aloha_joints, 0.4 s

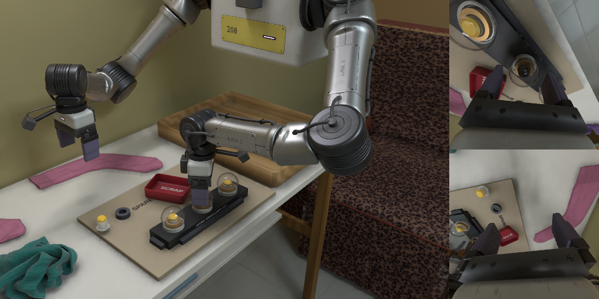R joints 38 23 -35 98 42 -115 40, 525 -184 182, 0 0 -100, 0 -100 0, 94. L joints 60 30 -97 114 57 -82 -144, 366 75 89, 0 0 -100, 80 60 0, 71. Torso joints 442. Base. Camera 990 679 683, -67 -57 -48, -65 76 1
[1.049, 0.520, -1.700, 1.997, 0.989, -1.426, -2.517, 0.76, 0.665, 0.396, -0.615, 1.705, 0.729, -2.008, 0.693, 1.00, 0.442, 0.000, 0.000, 0.000]

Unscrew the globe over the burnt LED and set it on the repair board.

[1.018, 0.511, -1.721, 1.953, 0.953, -1.389, -2.530, 0.76, 0.665, 0.396, -0.615, 1.705, 0.729, -2.008, 0.693, 1.00, 0.442, 0.000, 0.000, 0.000]
